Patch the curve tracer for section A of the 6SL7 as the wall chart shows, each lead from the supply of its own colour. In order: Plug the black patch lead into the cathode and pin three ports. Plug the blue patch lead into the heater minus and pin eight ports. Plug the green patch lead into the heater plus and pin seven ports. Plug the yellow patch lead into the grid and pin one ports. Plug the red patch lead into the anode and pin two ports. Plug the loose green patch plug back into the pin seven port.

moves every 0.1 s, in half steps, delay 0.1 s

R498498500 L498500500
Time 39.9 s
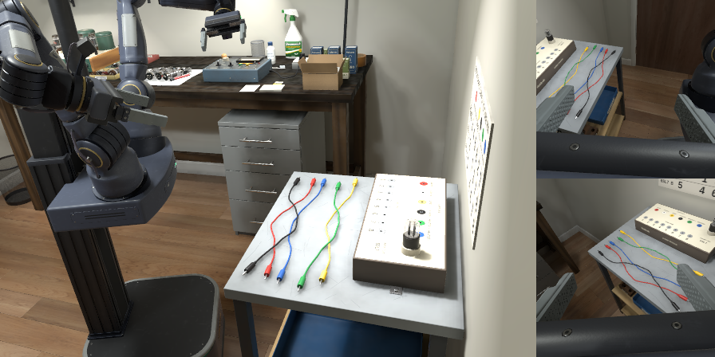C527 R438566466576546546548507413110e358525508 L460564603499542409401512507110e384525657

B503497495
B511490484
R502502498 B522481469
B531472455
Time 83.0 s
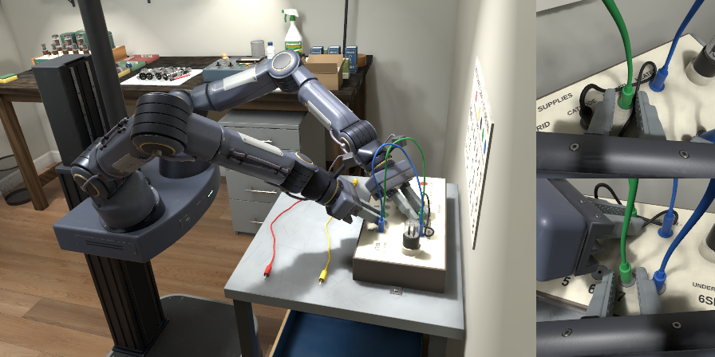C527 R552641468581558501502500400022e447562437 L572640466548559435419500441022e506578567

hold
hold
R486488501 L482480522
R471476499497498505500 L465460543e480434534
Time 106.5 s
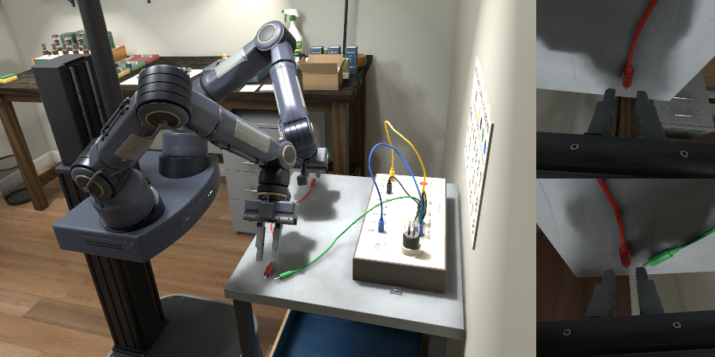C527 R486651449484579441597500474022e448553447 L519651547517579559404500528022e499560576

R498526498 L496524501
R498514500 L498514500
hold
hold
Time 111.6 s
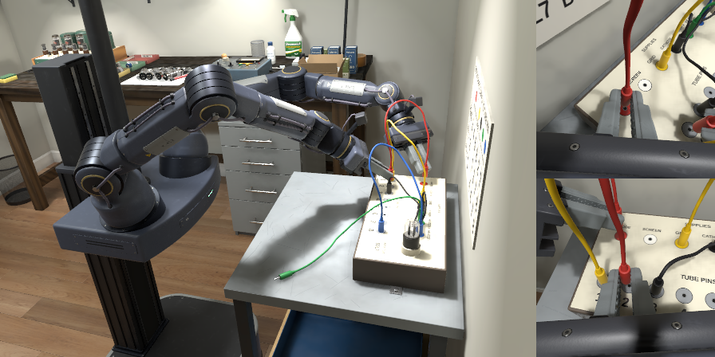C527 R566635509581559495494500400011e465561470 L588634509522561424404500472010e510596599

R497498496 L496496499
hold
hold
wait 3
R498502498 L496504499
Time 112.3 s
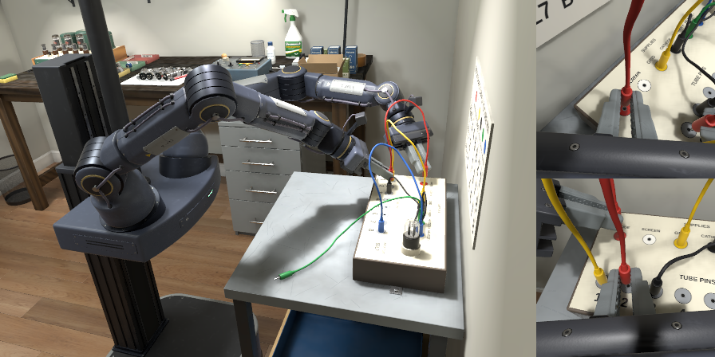C527 R566635509581559495494500400011e465560470 L587634509522561424404500472010e510596600

R498506498 L495512497
R498512498 L496518499
R498516498 L496518499
R498510498
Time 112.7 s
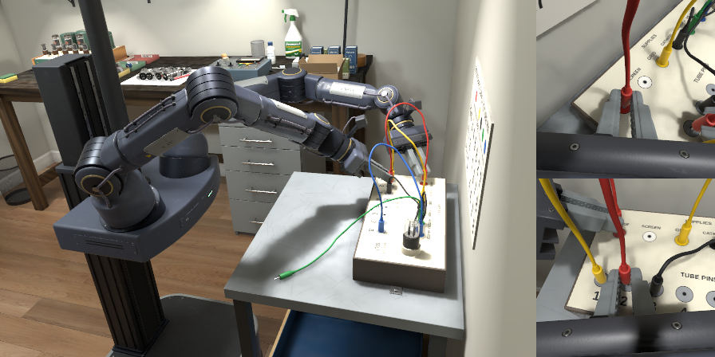C527 R566637508581559494493500400011e466562470 L587637509523560423404500472010e510598600

hold
R496504501500500500500
hold
hold
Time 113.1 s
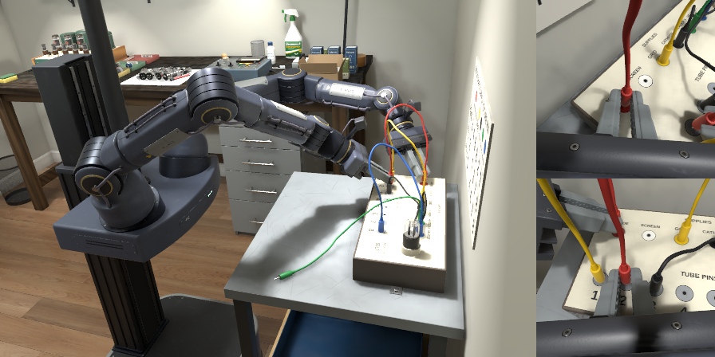C527 R566637508581558494493499400011e466562470 L587637509523560423404500472010e510598600

R496512501500500500500 L496512499
R496520501 L496518499500500500500
R498526500500500500500 L496522499
R498526500 L498528498
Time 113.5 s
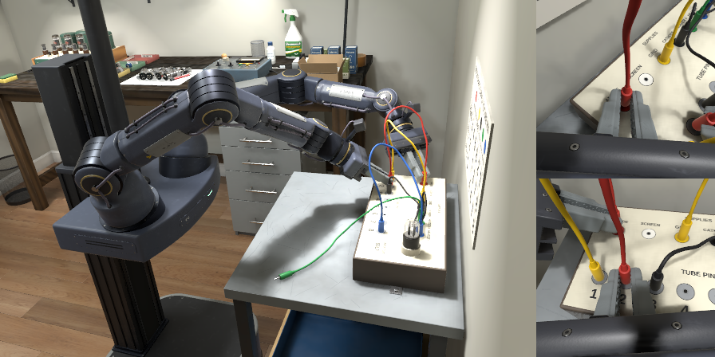C527 R566639508582557494493499400011e466563470 L587638509524559423404501471010e510599600

R498526498
R498518498
R496510499 L496510499
R496502501501500504511 L496504499504500501512
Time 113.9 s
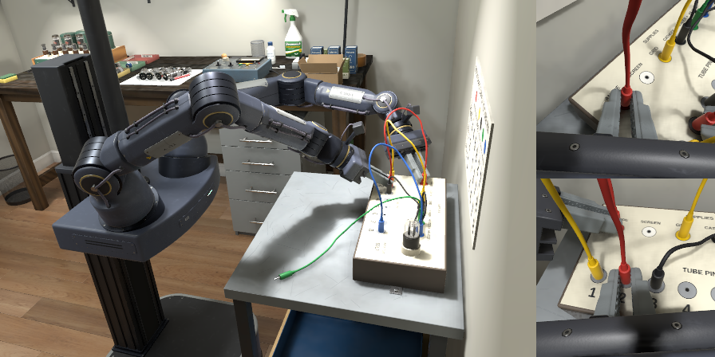C527 R566640508583556494493499400011e467564470 L587640509523558422404501472010e510601600

R496502501501500504500 L496502499
hold
hold
hold
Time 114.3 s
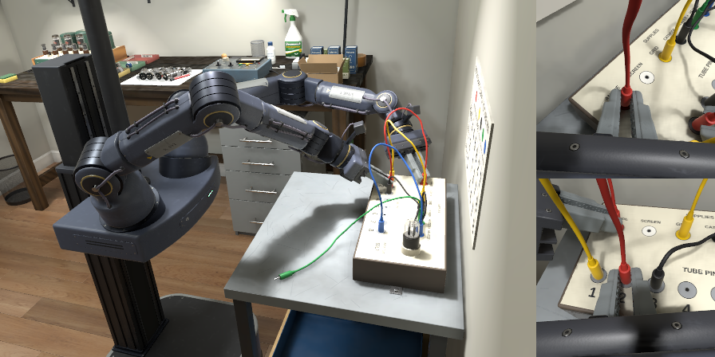C527 R566640508582557494493500400019e467564470 L587640509523560423404501472016e510600601

R498496498
hold
hold
hold
R473478497499498506500 L490480524
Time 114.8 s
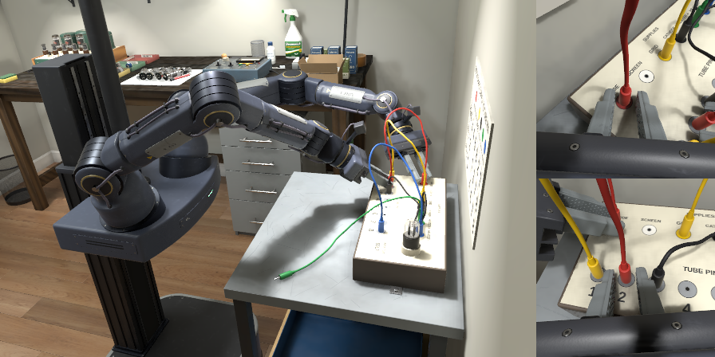C527 R566640508581558494493500400022e467564470 L587640509523560423404501472022e510600601

R448458493497496515500 L483460550
R434448486494494525500 L474444570
R431454476494492532500 L471444574500502500500
R430458464492490536500 L472446578498508500500
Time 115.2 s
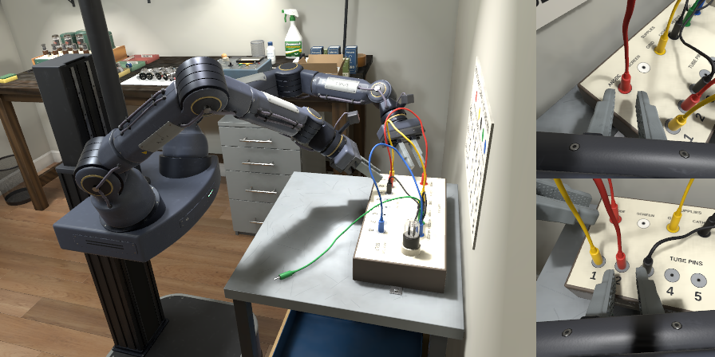C527 R557633507575566495496497400022e460554467 L584633519523560423404501471022e507595610

R429464456493490538500 L470446581496516501500
R428472450495490538500 L470448581494520501500
R426478442494490536500 L468452583492522499500e479514540
R427486436492490536500 L469462575494522499500e485516529
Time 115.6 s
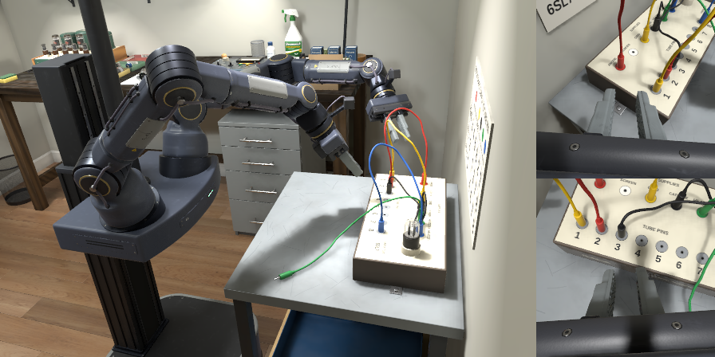C527 R540625497553585496506492400022e448547455 L578620539515558420402500482022e500593625

R428492430493490538500 L475472564494520501500
R429498425493492538500 L484484535496512501500
R431504425492492536500
R431512421493490538500
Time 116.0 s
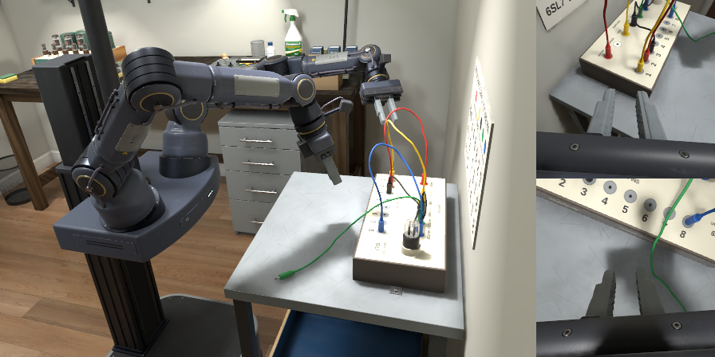C527 R527623484532595494514489402022e443546449 L574615550506555416400500493022e498594628

R433518421493490538500
R435524424492492536500
R435528424492492536500
R440534428492492536500
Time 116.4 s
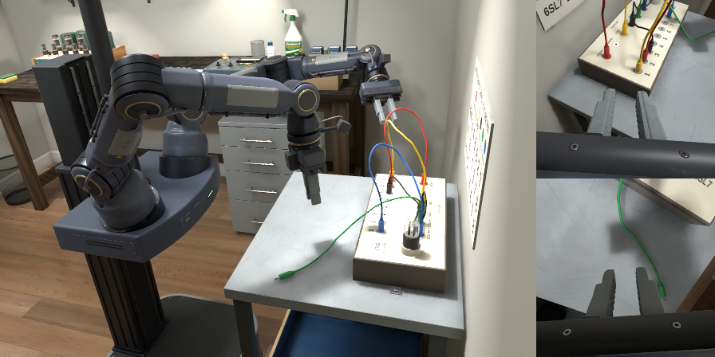C527 R512627468506599491524490403022e439548443 L574615550505554416400499493022e498594628

R447538434492490536500
R452540440492490536500
R457544445492492536500
R469544453492492534500
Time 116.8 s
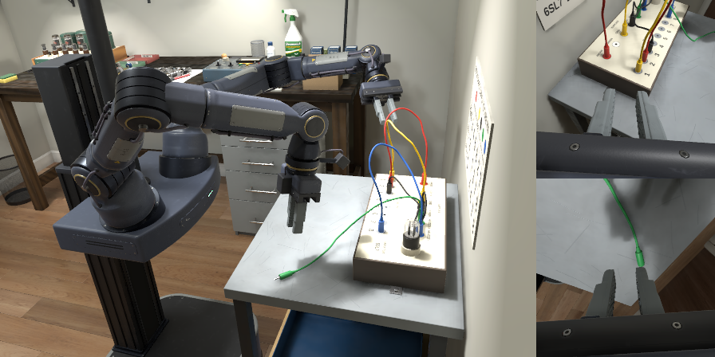C527 R501635454480597485533493406022e442553440 L574615550505555416400499493022e498594628

R477546462492490536500
R483546475492490534500
R489542484493492530500
R494524491495496519500
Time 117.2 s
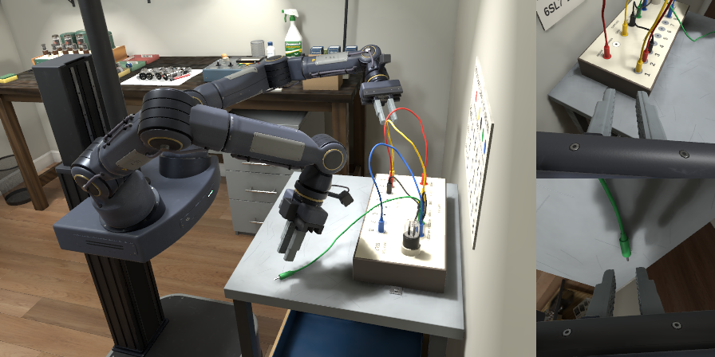C527 R495646445456587479541498409022e451563440 L574615550505555416400499493022e498594628

R498506498
hold
hold
R498498498500500500500
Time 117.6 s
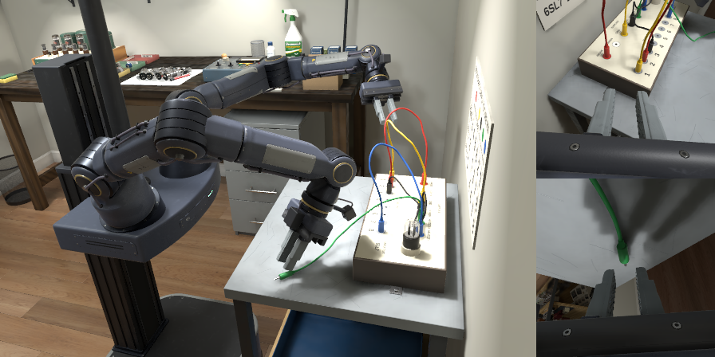C527 R495649444449583476542500409022e455567442 L574615550505554416400499493022e498594628

hold
R498508500500498500500
R498526502500496500500
R498534502500496500500
R498532500
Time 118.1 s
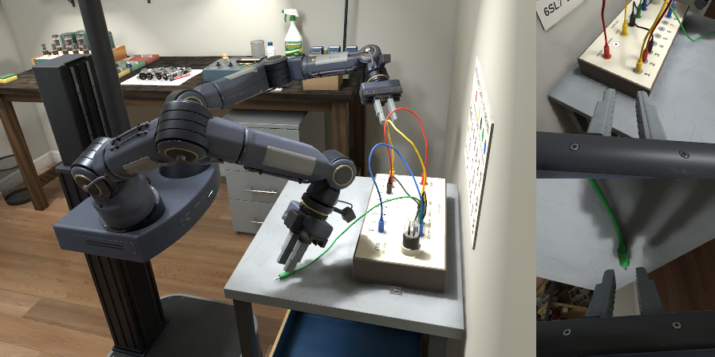C527 R495651445449583475544500410022e456569442 L574615550505554416400499493022e498594628

R498518498
R498508498
hold
R498500500500498500500
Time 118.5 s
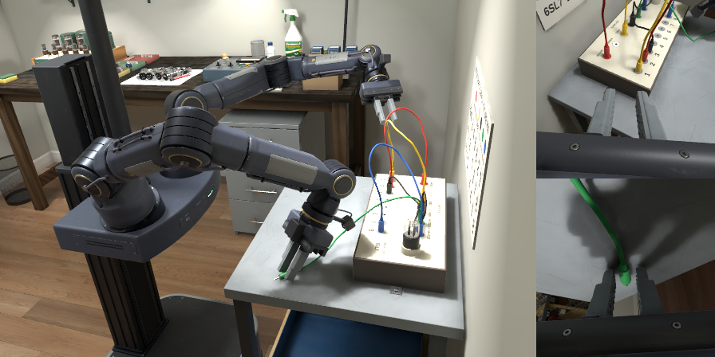C527 R495656444449583475545500410022e457571442 L574615550505554416400499493022e498594628

R498498500500498500478
hold
hold
hold
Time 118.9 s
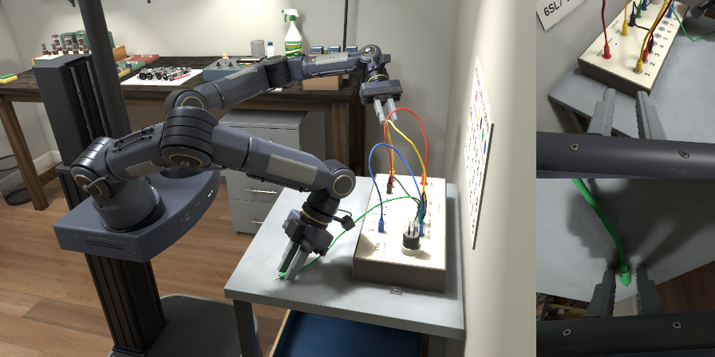C527 R495656445450582474545500411022e457571442 L574615550505554416400499493022e498594628

hold
hold
hold
hold
R505474503502504489500
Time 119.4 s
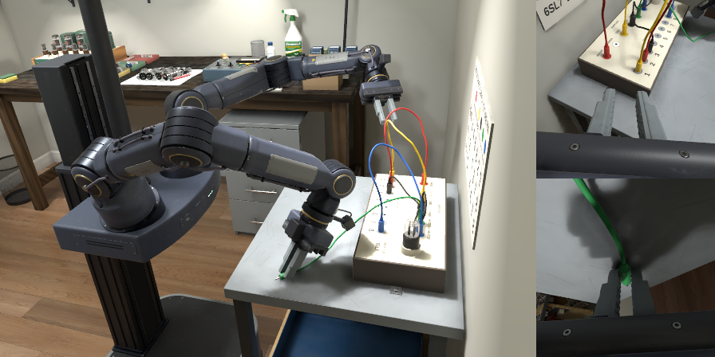C527 R495656445450583474545500411011e457571442 L574615550505554416400499493022e498594628

R511450506504508477500
R519442513506510468500
R528446517506510466500
R537448524506510464500
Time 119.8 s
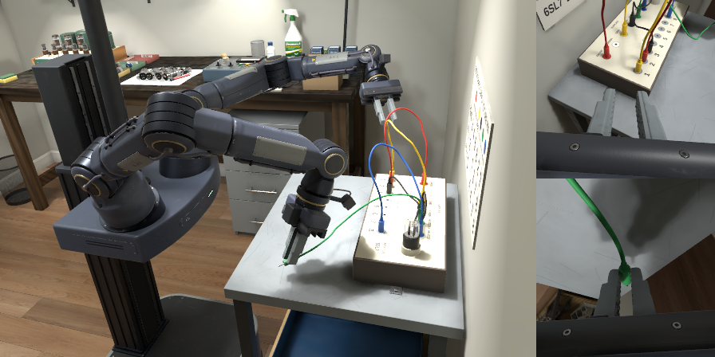C527 R499646447464591479540495408011e451563440 L574615550505554416400499493022e498594628

R542454529508510464500
R547458532508512464500
R552462537508512464500
R557466543507512462500
